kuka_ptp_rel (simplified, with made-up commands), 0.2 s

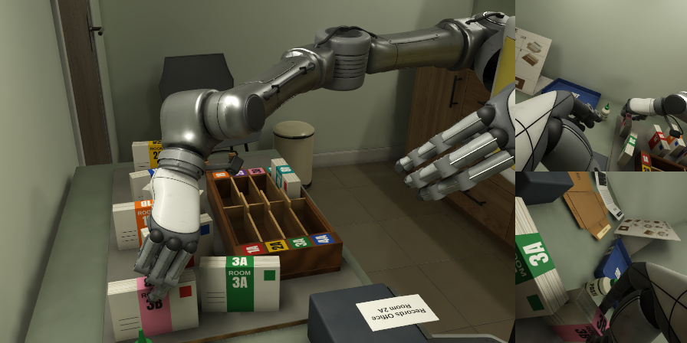R joints 97 -2 -79 40 109 -42 -59, 735 299 89, 44 11 -89, -25 97 0, 16, tips 15 28 134, 16 73 135, 7 47 80, -11 43 71. L joints 56 146 -52 144 -79 23 -82, 392 324 290, 45 -59 -67, -73 -68 10, 104, tips 9 10 133, 25 -112 135, 6 -113 135, -11 -113 131. Torso joints 606. Base. Camera 598 803 484, 0 -91 -42, -100 0 0

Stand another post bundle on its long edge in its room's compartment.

R: GRIP(12.2)
R: SET_thumb({thumb_x 0.2, thumb_y 1.4, thumb_z 0.0})
R: SET_index({index_x 0.0, index_y -2.3, index_z 0.1})
